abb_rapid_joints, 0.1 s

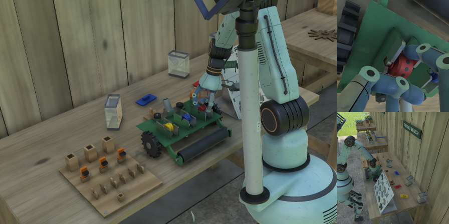R joints 15 14 123 28 42 -126, 365 -29 105, 1 29 -96, 1 96 29, 38, tips 0 28 103, 24 12 146, -24 12 147. Torso joints 264. Base. Camera -697 1004 1054, 66 -52 -55, -64 -77 -4
MoveAbsJ [15.0,14.2,123.0,28.0,42.3,-126.2], vmax, fine, tool0;
g_MoveTo 38.5;
Set_thumb [0.0,28.4,102.5];
Set_index [23.9,11.8,146.5];
Set_middle [-23.7,12.3,146.8];
Set_torso [264.3];
Set_base [0.0,0.0,0.0];

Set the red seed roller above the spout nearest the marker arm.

MoveAbsJ [14.9,14.9,123.2,28.4,41.4,-126.8], vmax, fine, tool0;
g_MoveTo 23.6;
Set_thumb [0.0,28.3,102.9];
Set_index [16.1,10.3,144.1];
Set_middle [-16.3,11.2,144.5];
Set_base [0.0,-0.2,0.0];
